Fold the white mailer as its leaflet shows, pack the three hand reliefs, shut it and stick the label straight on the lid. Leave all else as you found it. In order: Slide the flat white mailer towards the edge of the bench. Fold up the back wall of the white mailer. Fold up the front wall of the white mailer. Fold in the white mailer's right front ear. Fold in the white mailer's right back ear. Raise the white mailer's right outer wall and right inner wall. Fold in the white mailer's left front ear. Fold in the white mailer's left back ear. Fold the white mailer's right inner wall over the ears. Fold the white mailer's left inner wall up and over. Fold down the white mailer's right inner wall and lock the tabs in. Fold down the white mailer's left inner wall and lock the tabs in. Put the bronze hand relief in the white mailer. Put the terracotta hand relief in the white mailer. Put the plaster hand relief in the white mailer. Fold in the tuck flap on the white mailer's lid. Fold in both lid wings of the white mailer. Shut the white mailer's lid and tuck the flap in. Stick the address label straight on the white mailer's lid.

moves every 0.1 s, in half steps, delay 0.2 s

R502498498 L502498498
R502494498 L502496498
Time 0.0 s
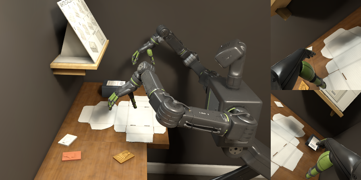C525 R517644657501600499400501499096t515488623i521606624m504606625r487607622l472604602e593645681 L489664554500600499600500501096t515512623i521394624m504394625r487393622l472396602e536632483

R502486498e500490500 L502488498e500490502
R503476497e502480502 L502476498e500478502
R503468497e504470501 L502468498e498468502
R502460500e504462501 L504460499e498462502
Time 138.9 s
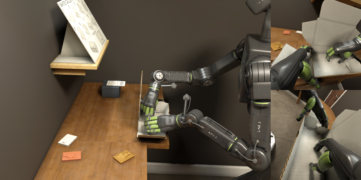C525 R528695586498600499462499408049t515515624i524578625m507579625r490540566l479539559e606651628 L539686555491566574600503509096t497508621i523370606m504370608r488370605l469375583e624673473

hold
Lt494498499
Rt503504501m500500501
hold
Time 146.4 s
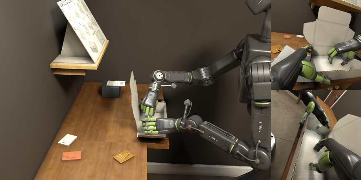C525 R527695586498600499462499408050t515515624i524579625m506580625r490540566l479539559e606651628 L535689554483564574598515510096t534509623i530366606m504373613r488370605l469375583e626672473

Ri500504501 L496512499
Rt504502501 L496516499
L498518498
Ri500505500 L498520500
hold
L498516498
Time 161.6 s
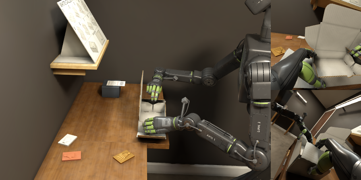C525 R533678601484577438481436425078t515498624i524591625m506590625r490541564l478540557e613654633 L532686552482564574598514512096t515511623i524401626m504394625r488393622l472395602e623672472

Rt501511501i499494500m500495500r500500497l500500498
Rt501509501i500497500m500497500l501500497
Rt501506501i500500501m500498500r500500497
Rm500499500r500500497l500501498
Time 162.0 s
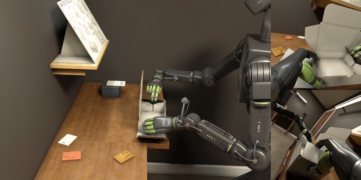C525 R533678601484577438481436425074t515500624i524587625m507589625r490540563l479539557e613654633 L532686552482564574598514512096t515510622i524401626m504394625r488393622l472395602e624672473

Rt500505501r500501498
Rr500501500
Rt501509501i500498500m500497500r500501500
Rt501512501i500496500m500496500r499501498l500500499
Rt501514501m500495500l500501498
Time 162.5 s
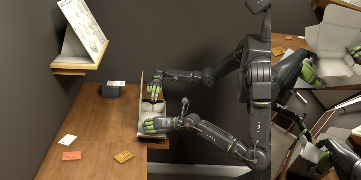C525 R533678600484577438481436425074t515499624i524587626m507589625r490541561l478540555e613654633 L532686552482564574598514512096t515510622i524401626m504394625r488393622l472395602e624672473

Rr500501497
Rt501512501i499497500r500501497l500501498
R500498498498500500500t501511501i499498500m499497500l500501498
Rt501510501
hold
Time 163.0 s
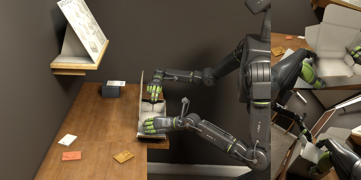C525 R533678601484577438481436425073t515500624i524587626m507588625r490543557l478542552e613654633 L532686552482564574598514512096t515510622i524401626m504394625r488393622l472395602e624672473

Ri500498500 Li482507499
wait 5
Li482508500
hold
hold
hold
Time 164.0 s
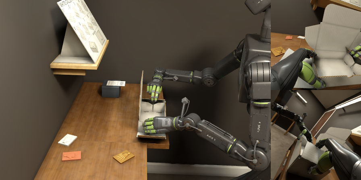C525 R533678601484577438481436426074t515500624i524587626m506589626r490543556l478542551e612654633 L532686552482564574598514512096t515510622i524401626m504394625r488393622l472395602e624672473

Li482508499
Li482507499
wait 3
Rt500510501
Li482508500
hold
Li482507499
Rt500511500m501497499
Ri500497500 Li482506499
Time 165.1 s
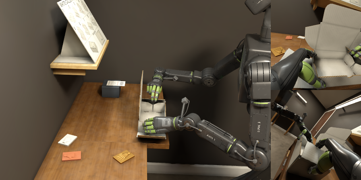C525 R533678601484577438481436426074t514500624i524587626m506589626r490543556l478542551e612654633 L532686552482564574598514512096t515511622i524401626m504394625r488393622l472395602e624672473

Lm508517502
R499498496498500500500t500505501i500499500m500498500
R499494494496500501500t500499500i500501500m499500500 L504516501
R500492492494500501500t500498500i500503500m499502500 Li482506499
R500492490t500497500i500505500m500505500 L504514501
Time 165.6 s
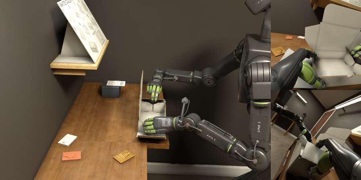C525 R533678600484576437481435426075t514498624i524587626m507589625r490543556l478542551e612654633 L532686552482565574598514512096t515511622i524401626m504394625r488393622l472395602e623672473

R500494490496500501500t501492500i500514500m500514501r500499502l500499502 L504514501i482505499
R500496490t501492499i500511500m500514500r500497504l500499503
R500496490t501494499r500498506l501498505
R498496490t501496499i500504499r500499504l501499503
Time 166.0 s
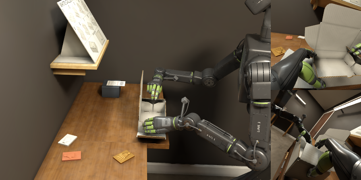C525 R533676598484574435481433428096t515488623i524600626m506601626r490541558l478541553e613655632 L532685552482565574598513512096t515511622i524401626m504394626r488393622l472395602e623672472

R498496492 Li482504498
R498496492t501501499r500500502l500500502 Lt502497501m507516501
R498496492t501503500r500500502
Rt500505501r500500502 Lt502497501i482506500
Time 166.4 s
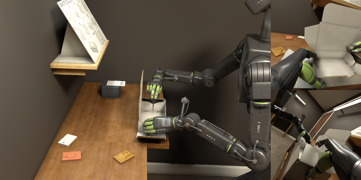C525 R532675597484574435481433428096t515482621i524604625m506605625r490540563l478540556e613655631 L532685552482565574598513512096t515511622i524401626m504394626r488393622l472395602e623672472

Rt501506503r500500502l500500501 Li482507500
Rt501506503r500500502 Li482506499m508515501
Rt501506503 Li482504498
Rt500506502l501500501 Li482503498
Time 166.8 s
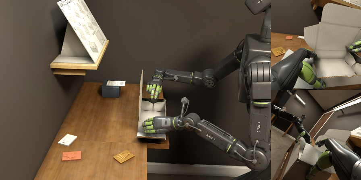C525 R532675596484575435481433428096t516484621i524604625m506605625r490540565l478540558e613655631 L531685552482565574598513512096t515512622i524402627m504395625r488393622l472395602e623672472

Rt500507502 L505516503i482502498
Rt500507502l501499501 Li482503498
Rt500507502 Lm508514502
hold
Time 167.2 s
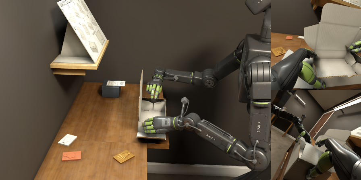C525 R532675596484575435481433428096t516486622i524604625m506605625r490540566l479540559e613655631 L531685552482565574598513512096t515511622i523402626m504395625r488393622l472395602e623672472

Rt500507502 Li482505499m508513502
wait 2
Rt500507502 Li482504499
Li482504498m509513502
Li482503498
Lt503497501
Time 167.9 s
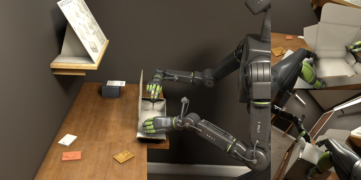C525 R532675597484575436481434428096t515488623i524604625m506605625r490540566l479539559e613655631 L531685552482565574598513512096t515511622i523401626m504395625r488393622l472395602e623672472

Li482504499m509512502
Rt500507501
Rt500506501 Li481503498
Rt500505500
Rt500503500 Lt501497501i481502498
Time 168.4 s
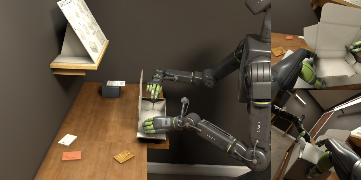C525 R532675597484575436481434428096t515488623i524604625m506605625r490540566l479539559e613655631 L531685551482565574598513512096t516511622i523401626m504394625r488393622l472395602e623672472

Lt501497500i481502497
Rt500503501
Li481501497
Li482504499m509512502
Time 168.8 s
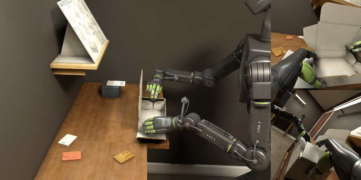C525 R532675597484575436481434428096t515489622i524604625m506605625r490540566l479539559e613655631 L532685551482565574598513512096t516511622i523401626m504394625r488393622l472395602e623672472

R500502498 Li482505500
Li482506500
Li481504498
Li481503498
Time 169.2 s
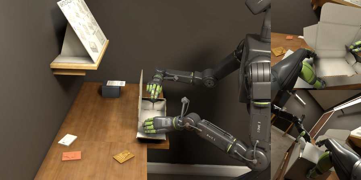C525 R532675597484575436481433428096t515488622i524604625m506605625r490540566l479539559e613655631 L532685551482565574598513512096t516510622i523401626m504394625r488393622l472395602e623672472

Li481502497m509511501
Li481501497
hold
Lt501498501i482504499
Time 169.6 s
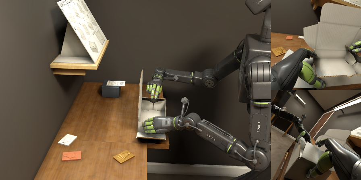C525 R532675597484575436481433428096t515489623i524604625m506605625r490540566l479539559e613655631 L532685552482565574598513512096t516510622i523400626m504393625r488393622l472395602e623672472

Li482505499
Lm509513502
Li482503498
Li482504498
Rt499503500
R500500500495500503500t499508502i500491500m500490500 Lt500498500
R502498508483500506500t500506502i500488500m500487500
